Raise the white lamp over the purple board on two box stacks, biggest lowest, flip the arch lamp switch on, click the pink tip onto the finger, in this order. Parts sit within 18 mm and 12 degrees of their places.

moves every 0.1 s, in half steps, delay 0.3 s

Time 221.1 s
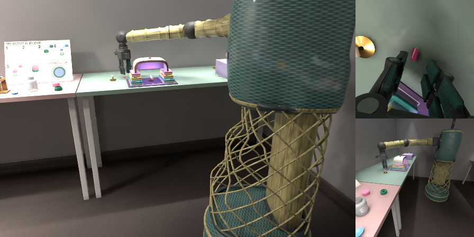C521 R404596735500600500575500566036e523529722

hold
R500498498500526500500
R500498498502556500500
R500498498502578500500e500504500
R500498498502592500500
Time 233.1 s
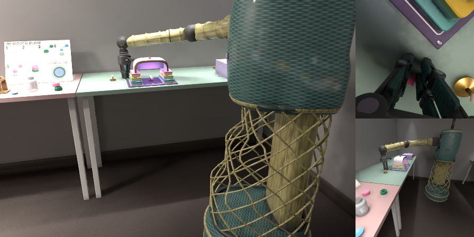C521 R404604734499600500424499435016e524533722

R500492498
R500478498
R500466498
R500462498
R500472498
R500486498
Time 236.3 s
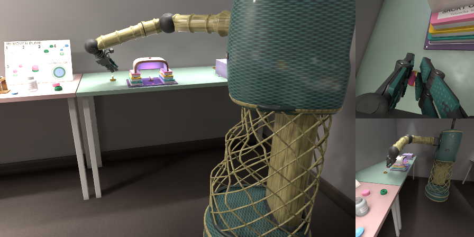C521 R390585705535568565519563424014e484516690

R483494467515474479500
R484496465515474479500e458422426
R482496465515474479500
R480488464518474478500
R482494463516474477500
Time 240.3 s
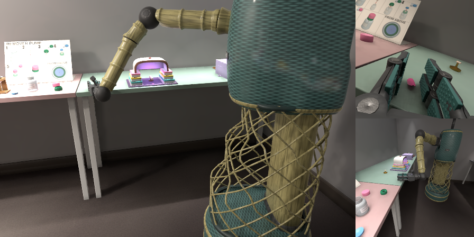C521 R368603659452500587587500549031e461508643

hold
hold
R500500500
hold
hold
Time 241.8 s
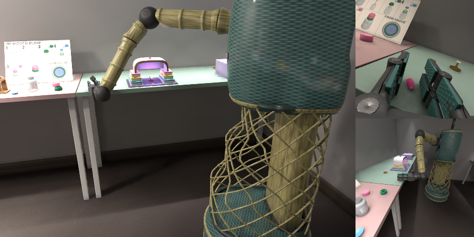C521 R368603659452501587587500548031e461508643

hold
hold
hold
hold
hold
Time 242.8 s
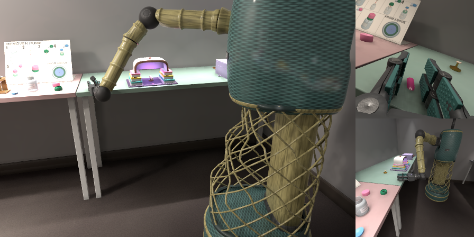C521 R368603659452501587587500548031e461508643

hold
hold
hold
hold
hold
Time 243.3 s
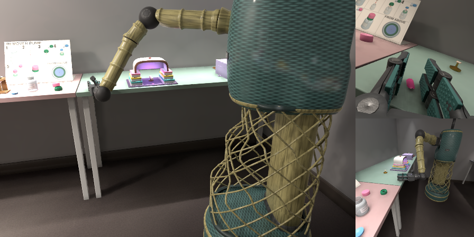C521 R368603659452501587587500548031e461508643

hold
hold
hold
hold
hold
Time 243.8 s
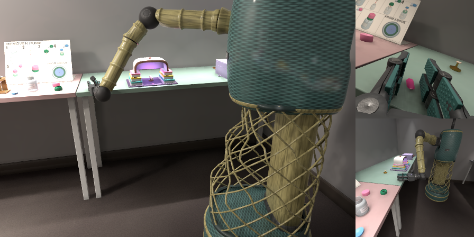C521 R368603659452501587587500548031e461508643

hold
hold
R500486500
R500470500
R500452502496504501500
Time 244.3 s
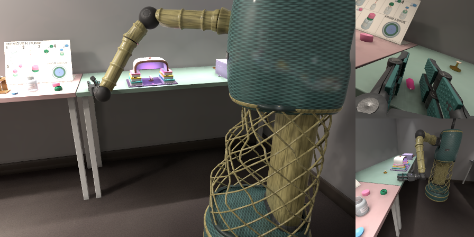C521 R368603659452501587587500548031e461508643

R500446502489508503500
R500460500482514506500
R500482500474518506500
R500492502471522507500
R500492502471522509500
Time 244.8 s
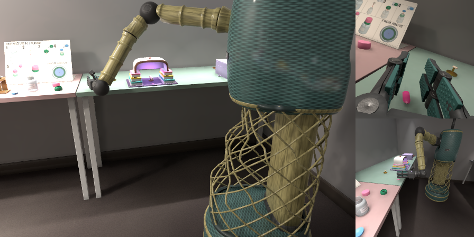C521 R368594660454503589589503546031e463500645

R500492500471522509500
R500490502471522509505
R500492500471522509500
R500492500471522509500
R500492502471522509500
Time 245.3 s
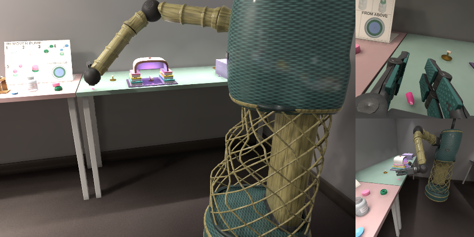C521 R368590660471525592595519525031e465499651

R500490502471520509500
R500492500471520507500
R500492500471522507500
R498492500471522509500
R498492501471522509500
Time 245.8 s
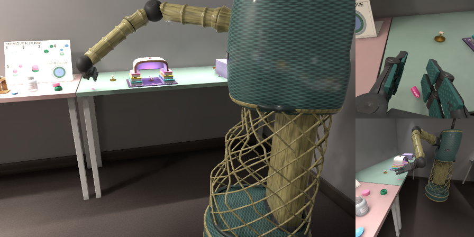C521 R368588660486549586595530498036e467498657

R498494501469522509500
R496498501469520509500
R493500502471520507500
R493502502471522507505
R494504501471522509500
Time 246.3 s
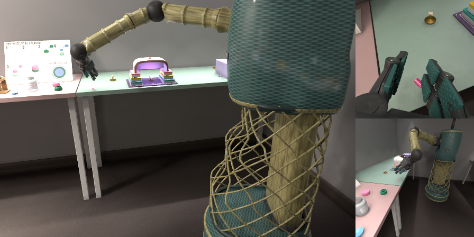C521 R367586660499571571589533469036e470499663

R494506501471522509500
R496506501471522509500
R496510499471520509500
R498510500471520509500
R498510500471522509500
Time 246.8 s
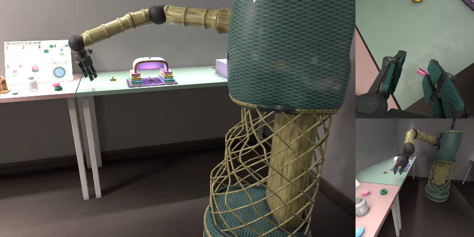C521 R365587661505588548577527443041e472503669

R498510500471522509500
R499510498471522509500
R498508500471520509500e517524533
R496506499473518508500e516528529
R498506500482512506500
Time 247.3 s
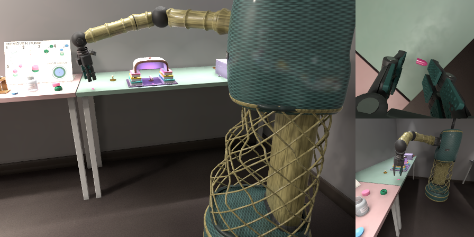C521 R364590661504598521562514422041e476508677

R499502498489508503500
hold
hold
R502510499500498500500
R503522497500494500500
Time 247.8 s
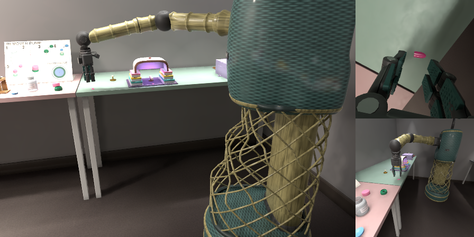C521 R363591661500600500549500413041e479513683

R504538493500486500500
R505548489500482500500
R507544489500486500500
R504530493500492500500
R501516496
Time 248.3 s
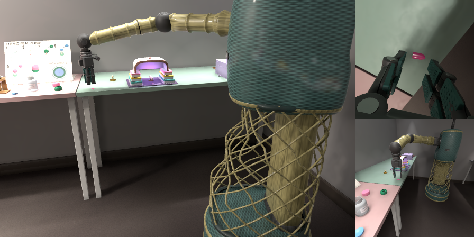C521 R363595660500600499552500414041e479515683

R500510498
hold
hold
R500502500
R500504500
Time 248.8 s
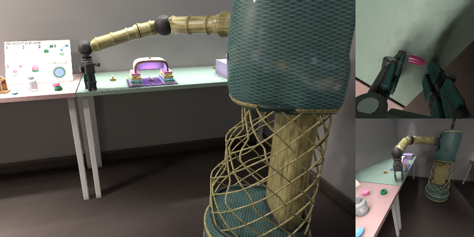C521 R364604658500600499559500420041e479519682

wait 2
R500504498500500500490
R500504498500500500490
R500504498500500498490
R500504500500500498494
hold
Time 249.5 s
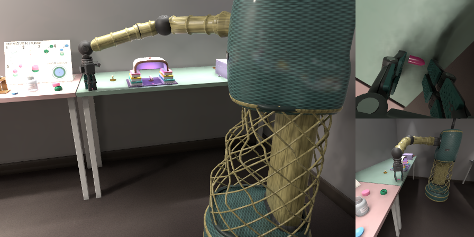C521 R364604658499600499559500420036e479519683

R502504500500500500493
hold
hold
hold
R500504498
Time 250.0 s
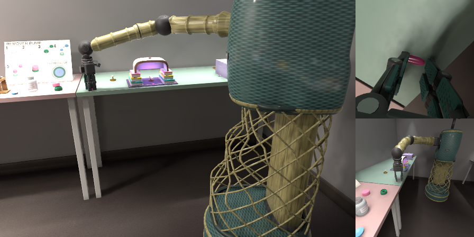C521 R364604658499600499559500420031e479519683

R500496498
R500482498
R500470498
R500462498
R500470500
hold
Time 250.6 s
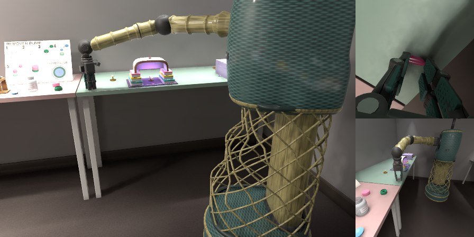C521 R364602658500600499559500420027e479518683

hold
R500500498
hold
hold
R505492512502498500500
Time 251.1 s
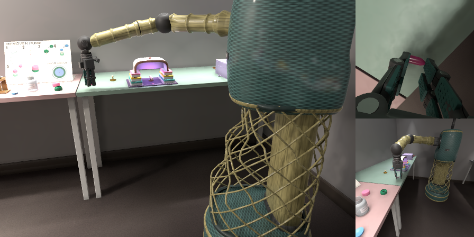C521 R364598659500600499559499420027e480516683

R510486527502494500500
R520474552500488500500
R528468573498482500500
R532468590500480500500
R534474595500478498500
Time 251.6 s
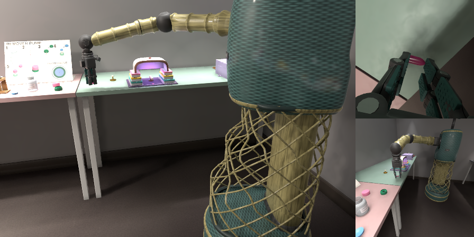C521 R366596663499600500562500422027e481515685

R535480599500478498500
R535486599500478500500
R537492602500478500500
R537498602500478498500
R533506592500480498500
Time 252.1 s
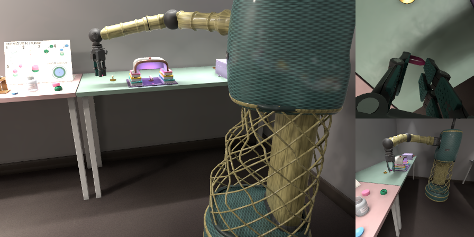C521 R373589686500600500575500434027e492511698

R530514579500482500500
R519522550500490500500
R507524520502496500500
R500516500
hold
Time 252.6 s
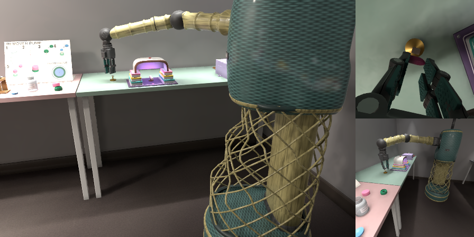C521 R383591714500600500587500451027e501512708

hold
hold
R501504496
R501508494499500498500
R501510496
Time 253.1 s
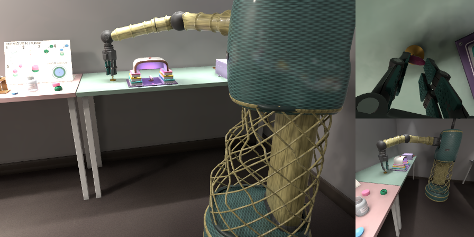C521 R384594715500600500588501452027e502514708

R499508496
R500504498
hold
hold
hold
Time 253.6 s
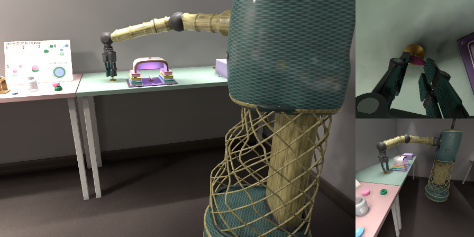C521 R383596714501600500588499452027e501515707

hold
R502500500
hold
hold
hold
R500500498
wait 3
R500498498500500500518
hold
hold
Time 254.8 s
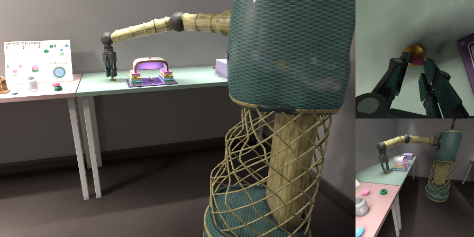C521 R384597714501600500588499452027e501515707

hold
hold
hold
R500498498502494500500
R502498500504486501500
R502498500506480501500
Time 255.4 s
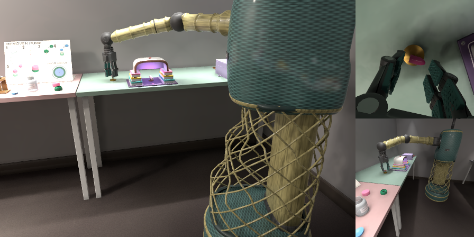C521 R384597714501600500588499452045e501515707

R504498499507476504500
R504500499509472504500
R504500499510468502500e512504511
R504498499510464502500
R504500501510464502500
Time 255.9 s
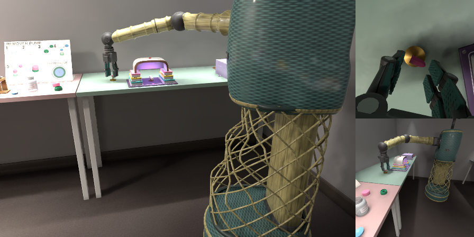C521 R384597715498600505594503467045e503514709

R504498501510466502500
R504498499510466502500
R504498499512464503500
R506498499512466503500
R504500499510466502500
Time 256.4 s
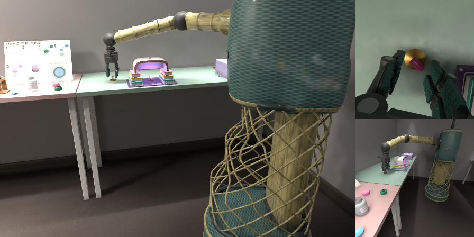C521 R385597715493599513600507500045e506514712

R504500499510464502500
R504498501509464504500
R504498501509466504500
R504498499510466502500
R504500499510466502500
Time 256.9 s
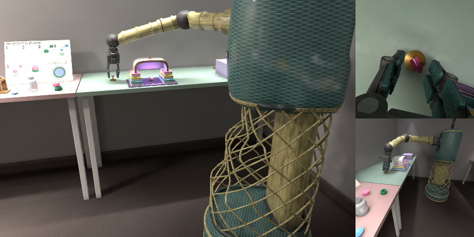C521 R386597715484597520593508535045e511512715

R504500501510466502500
R504500499510464502500
R504498499510464502500e525504514
R504498499510466502500
R502498499510468502500
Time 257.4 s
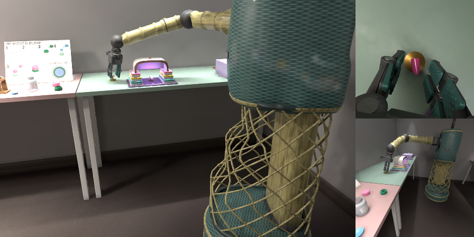C521 R387597716474594522577506564045e517512719

R502498499509470504500
R504504499507478504500
R504506499504486501500
R502510499502492500500
R500512500500498500500
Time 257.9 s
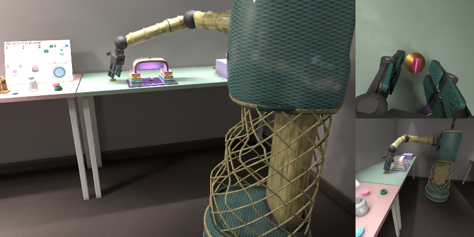C521 R388597716465591521554501584045e522512722

hold
R500500498
hold
hold
hold
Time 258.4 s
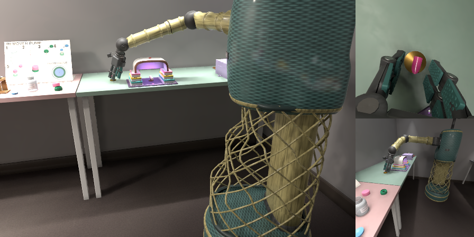C521 R388600716463591520549500587046e523513723

hold
R500498498500500500471
hold
hold
hold
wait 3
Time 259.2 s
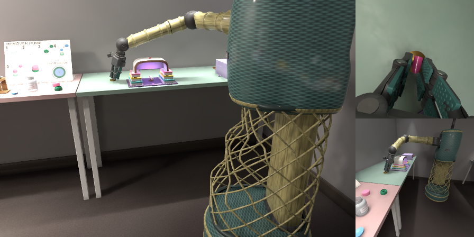C521 R389600716463591520550500587016e523513723

hold
hold
R500498500500500500496
hold
hold
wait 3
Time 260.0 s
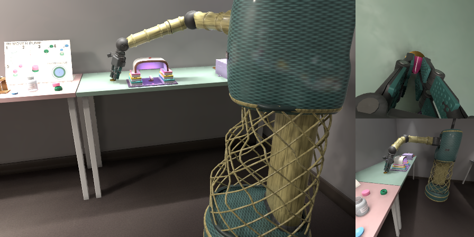C521 R388600716463591520550501587014e523513723

R500484498
R500468498
R500462498
R502468499
R500480500
R500492500
hold
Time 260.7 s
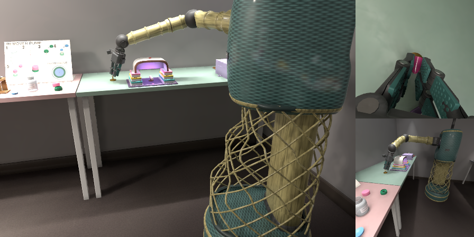C521 R389594716463591520549501587014e524511723

hold
R503492486502504500500
R507484473502510500500e500502500
R510472449500518500500e493496496
R515464430500528500500
R517454414500532500500
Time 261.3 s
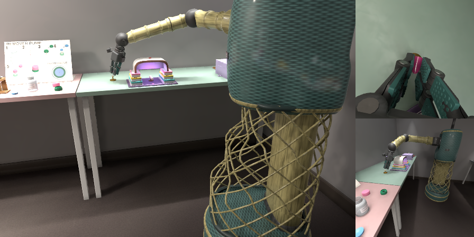C521 R389592715464591521551500586014e525510724

R518452408500534500500
R525454407500536498500
R534458410502536499500
R549466415502536500500e482486487
R567474422500536500500
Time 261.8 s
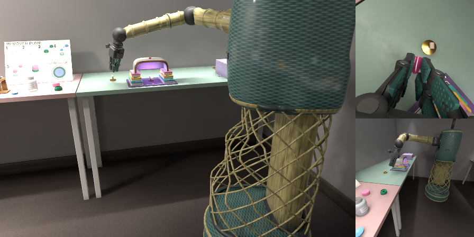C521 R393582696470591529570501571014e521506721

R580486433499536498500
R588494443500536498500
R595504457500534498500
R602512471500528498500e532508520
R603522492499518498500e550520531
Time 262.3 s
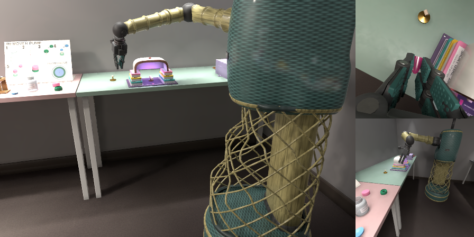C521 R409574675481591538590500544014e518501719

R601532508
R598536520
R596538528
R589540532
R580542534
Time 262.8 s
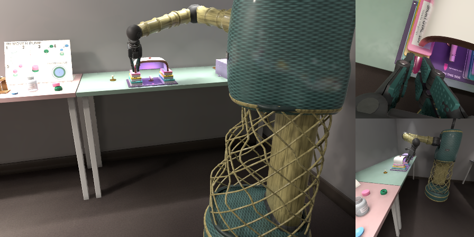C521 R435579670490591541597500524014e529504725

R553544538
R526544537
R507534531
R499524522
hold
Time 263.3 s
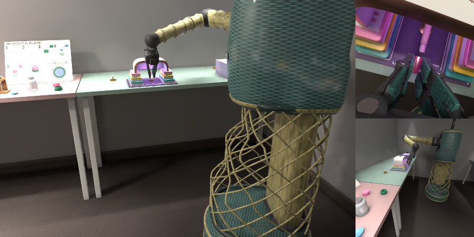C521 R457590679490591540597500524014e549511734

R500502502
hold
hold
hold
hold
hold
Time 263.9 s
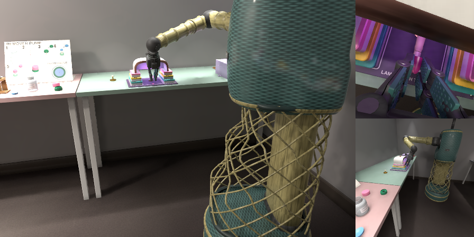C521 R458596684491591541597499524014e553512735

R499498496
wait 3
R499504506
R497510512500500502500
R497510512
R498508510
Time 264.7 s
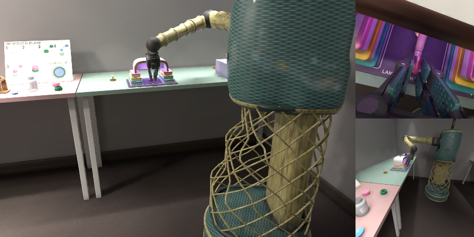C521 R457596684491591541597499524014e552512735

R499504506
hold
hold
R500500500
R500502502
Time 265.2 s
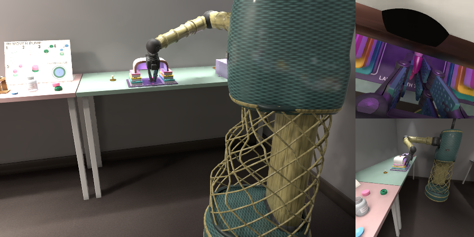C521 R457598687490591540597500524014e553513735

R500504502
R500504502
hold
hold
R500500500
R500500500500500500505
